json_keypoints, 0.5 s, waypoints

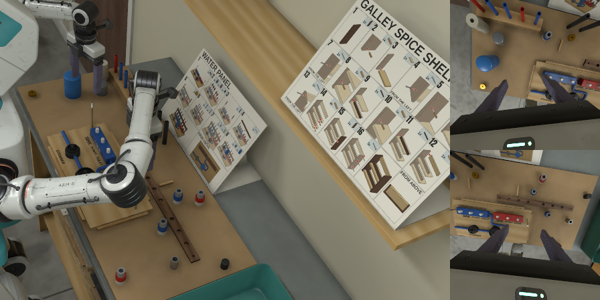R 446 -151 250, 0 0 -100, 0 -100 0, 88. L 435 273 189, -1 0 -100, 35 -94 0, 96. Base. Camera -77 -1211 1452, 44 57 -69, 87 -48 15
{"right": {"points": [445.4, -151.6, 370.0, 445.5, -97.2, 250.2, 445.5, -205.1, 249.8]}, "left": {"points": [435.5, 273.8, 309.2, 455.3, 218.9, 189.3, 414.3, 327.6, 189.1]}, "base": [0.0, 0.0, 0.000]}

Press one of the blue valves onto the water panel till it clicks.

{"right": {"points": [476.1, -257.4, 254.8, 475.6, -220.3, 134.6, 475.7, -295.3, 134.9]}, "left": {"points": [571.1, 222.6, 256.5, 589.5, 190.0, 136.5, 553.0, 255.2, 136.5]}, "base": [-0.1, 0.0, 0.000]}
